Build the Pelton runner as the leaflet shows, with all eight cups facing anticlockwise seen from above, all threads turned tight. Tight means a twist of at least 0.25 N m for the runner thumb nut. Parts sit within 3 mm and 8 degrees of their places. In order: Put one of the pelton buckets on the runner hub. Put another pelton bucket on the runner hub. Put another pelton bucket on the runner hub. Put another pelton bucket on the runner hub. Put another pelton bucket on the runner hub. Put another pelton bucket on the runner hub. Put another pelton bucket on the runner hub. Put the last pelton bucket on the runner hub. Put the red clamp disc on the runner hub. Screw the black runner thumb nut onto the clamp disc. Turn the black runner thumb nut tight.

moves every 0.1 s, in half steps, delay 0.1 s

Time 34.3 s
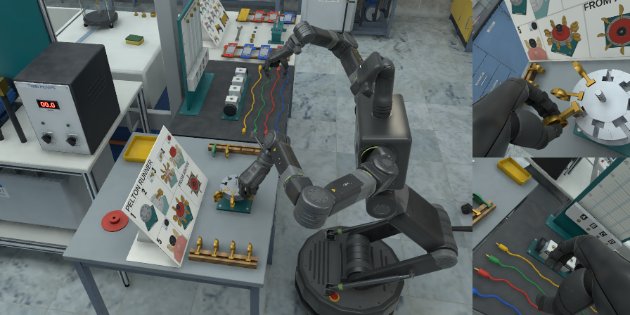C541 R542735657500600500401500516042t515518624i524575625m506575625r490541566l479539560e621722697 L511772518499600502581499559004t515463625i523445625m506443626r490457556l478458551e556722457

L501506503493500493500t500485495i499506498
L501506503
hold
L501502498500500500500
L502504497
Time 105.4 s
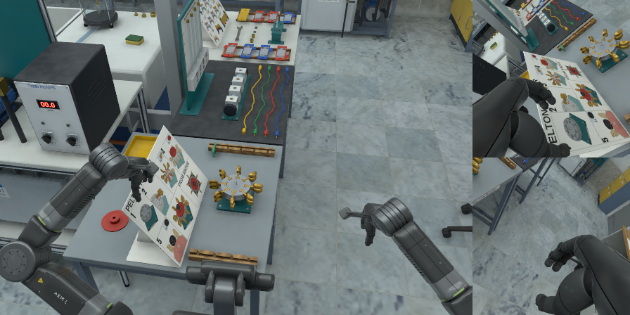C541 R594735443500600500516500599043t515518625i523575626m507576626r490540566l479539559e631719360 L435714468500600500484500401062t515492624i524415626m507415625r490460566l479461559e376706402

B494531500
B492541500
B491548500
B490554500
B490559500
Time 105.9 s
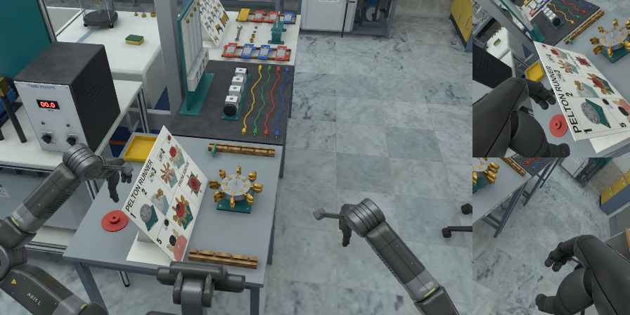C541 R575735442500600500516500599043t515518625i523575626m507576626r490540566l479539559e614718360 L415714468500600500484500401062t515492624i524415626m507415625r490460566l479461559e358706401

B489561500
B488563500
B489562500
B489561500
B490557500
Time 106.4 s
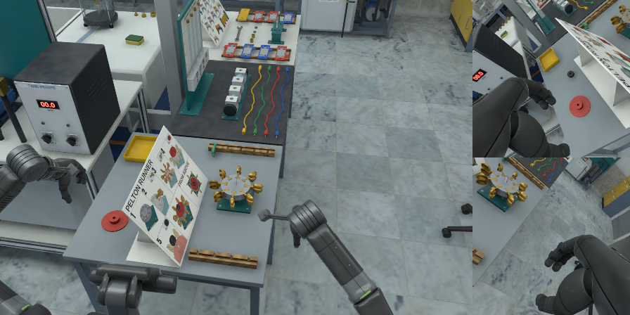C541 R537735441500600500516500599043t515518625i523575626m507576626r490540566l479539559e573719359 L378714467500600500484500401062t515492624i524415626m507415625r490460566l479461559e318706401

B491551500
B492543500
B493534500
B495525500
B498515500
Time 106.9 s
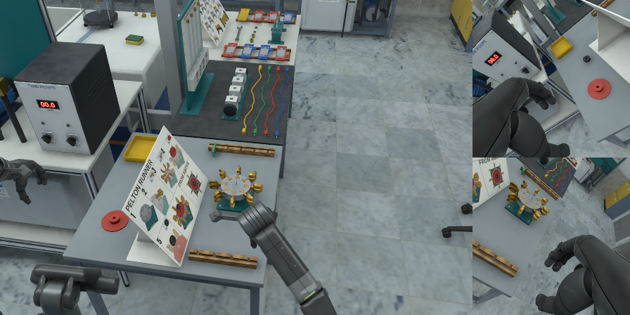C541 R514735441501600500516500599043t515518625i523575626m507576626r490540566l479539559e553719358 L354714466501600500484500401062t515492624i524415626m507415625r490460566l479461559e298705400

hold
hold
hold
hold
hold
